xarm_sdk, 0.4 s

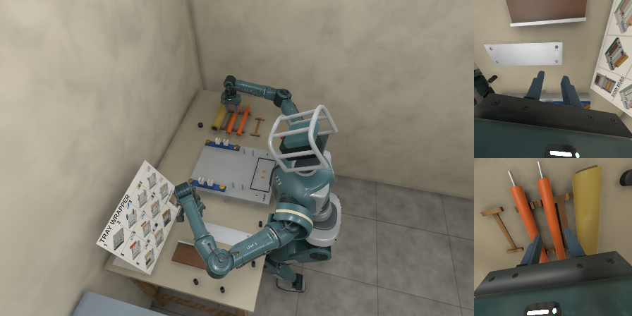R 493 -510 111, 0 2 -100, 100 -1 0, 44. L 450 219 167, -6 -8 -100, 96 -29 -3, 34. Base. Camera 64 760 1334, 20 -59 -78, -97 -26 -5
right.set_servo_cartesian([492.9, -510.1, 110.8, 179.7, -1.1, 89.6])
right.set_gripper_position(342)
left.set_servo_cartesian([449.8, 219.2, 167.2, -178.3, 5.4, 73.0])
left.set_gripper_position(263)
base.move(0.0, 0.0, 0.0)

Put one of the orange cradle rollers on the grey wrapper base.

right.set_servo_cartesian([496.1, -534.4, 105.4, 179.7, -0.7, 89.6])
left.set_servo_cartesian([429.4, 289.1, 160.3, -177.8, 7.2, 68.0])
